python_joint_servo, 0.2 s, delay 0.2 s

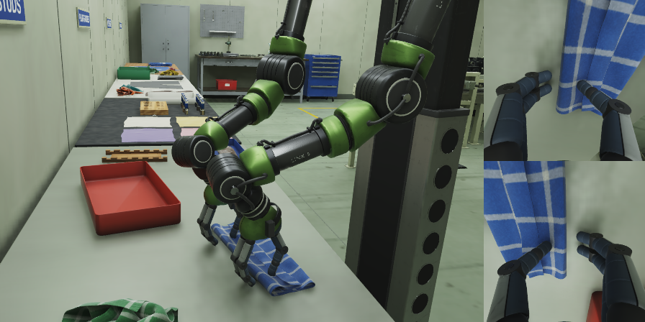R joints -19 10 59 14 -109 19, 390 -85 842, -4 0 -100, 100 0 -4, 38, tips 0 -28 146, 12 27 147, -12 27 147. L joints -17 10 58 12 -110 17, 394 103 841, -5 0 -100, -100 0 5, 38, tips 0 28 146, 12 -27 147, -12 -27 147. Torso joints 840. Base. Camera 814 765 1316, -46 -84 -29, -88 47 4
right.servo_j([-0.337, 0.180, 1.028, 0.238, -1.905, 0.330])
right.gripper.move(0.038)
right.move_thumb(0.000, -0.028, 0.146)
right.move_index(0.012, 0.027, 0.147)
right.move_middle(-0.012, 0.027, 0.147)
left.servo_j([-0.293, 0.182, 1.020, 0.207, -1.916, 0.293])
left.gripper.move(0.038)
left.move_thumb(0.000, 0.028, 0.146)
left.move_index(0.012, -0.027, 0.147)
left.move_middle(-0.012, -0.027, 0.147)
torso.move(0.840)
base.move(0.000, 0.000, 0.000)

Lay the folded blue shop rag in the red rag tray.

right.servo_j([-0.337, 0.185, 1.008, 0.236, -1.892, 0.326])
right.move_middle(-0.012, 0.027, 0.146)
left.servo_j([-0.293, 0.184, 1.012, 0.207, -1.910, 0.291])
